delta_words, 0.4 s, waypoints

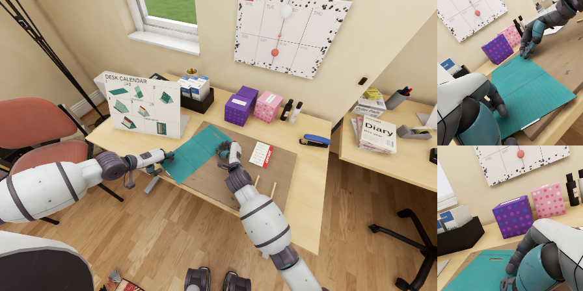R 8 687 474, -59 58 57, 59 -17 79, 0, tips 24 44 153, 24 73 155, 9 55 93. L -264 706 376, 16 98 15, -67 22 -71, 23, tips 24 -28 133, 25 -89 135, 8 -54 93. Base. Head 8 55. Camera 719, 0 81 58, 100 0 0

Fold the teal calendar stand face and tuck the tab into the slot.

R down 6 tipright 1 open 8t485492500i500500500m500500500 L right 1 down 2 away 2 tipaway 1 tipright 1 open 1t500500500i500499500m500500500 B500500500
